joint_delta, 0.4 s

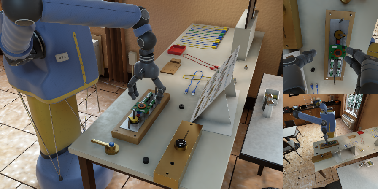R joints 126 18 -112 108 -71 30 -18, 678 21 146, -1 -1 -100, -95 -30 1, 89, tips 0 -56 176, 15 55 178, -15 55 178. Torso joints 486. Base. Camera 1390 -781 816, -58 63 -52, 74 67 -1

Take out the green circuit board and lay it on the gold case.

R481498510552521474560501t500500500i500500500m500501500 B500500500
